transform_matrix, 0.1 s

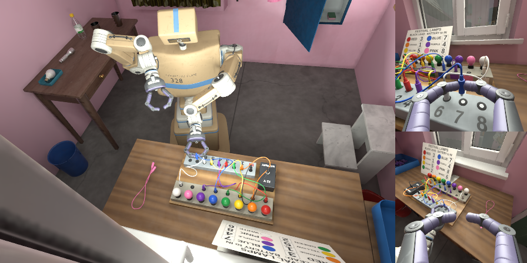R 488 -91 301, 81 21 -54, 25 -97 0, 16, tips 0 -17 130, 0 16 131. L 620 39 92, 100 1 -7, 1 -100 1, 5, tips 0 12 130, 0 -10 130. Base. Camera 1187 125 1048, -60 -7 -80, 2 99 -10
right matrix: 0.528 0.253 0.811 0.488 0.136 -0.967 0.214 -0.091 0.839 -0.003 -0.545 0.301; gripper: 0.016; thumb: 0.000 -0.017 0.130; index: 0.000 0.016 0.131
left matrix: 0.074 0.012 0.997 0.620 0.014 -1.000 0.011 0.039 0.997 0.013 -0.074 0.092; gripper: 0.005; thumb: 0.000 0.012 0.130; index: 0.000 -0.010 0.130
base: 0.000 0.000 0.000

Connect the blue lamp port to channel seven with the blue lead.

right matrix: 0.527 0.253 0.811 0.488 0.136 -0.967 0.213 -0.091 0.839 -0.002 -0.545 0.301; thumb: 0.000 -0.016 0.130
left matrix: 0.074 0.012 0.997 0.621 0.014 -1.000 0.011 0.037 0.997 0.013 -0.075 0.086; gripper: 0.000; thumb: 0.000 0.004 0.125; index: 0.000 0.004 0.120
